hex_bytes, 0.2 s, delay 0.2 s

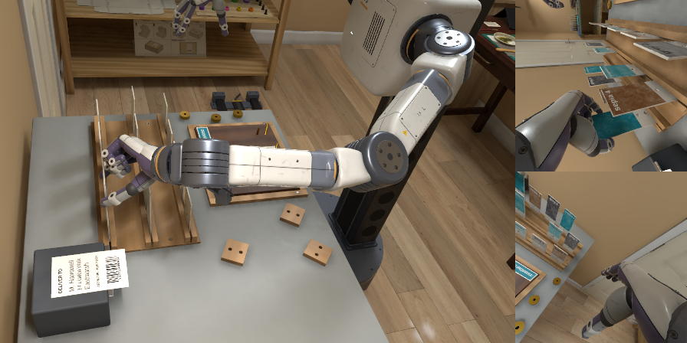R -47 539 1086, 0 100 0, -95 0 -30, 96, tips 15 -12 123, 21 106 124, 4 106 125, -13 107 122, -28 104 102. L -162 599 575, -74 64 -21, 28 0 -96, 33, tips 15 -13 124, 15 -78 126, 6 -44 66, -10 -41 60, -21 -40 54. Camera 731, 11 67 74, 99 -17 0

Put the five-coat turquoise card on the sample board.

80080080080080080000080080080080080080080080080080080080080080080068C7EA6A48108FF80DD03800800800800800800800800800800800800800800800
